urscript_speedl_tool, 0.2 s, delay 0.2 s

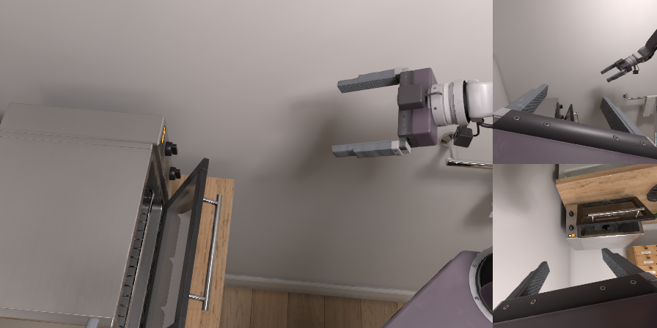R 182 674 536, -84 50 21, -14 18 -97, 110. L -95 603 149, 18 7 98, 94 28 -20, 110. Camera 1983, 3 84 55, 100 -3 0

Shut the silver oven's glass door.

speedl(in_tool([0.093, 0.020, 0.050, 0.00, 0.00, 0.00]), a=5) # right
rq_move(0) # right
speedl(in_tool([-0.100, 0.028, 0.007, 0.00, 0.00, 0.00]), a=5) # left
rq_move(0) # left
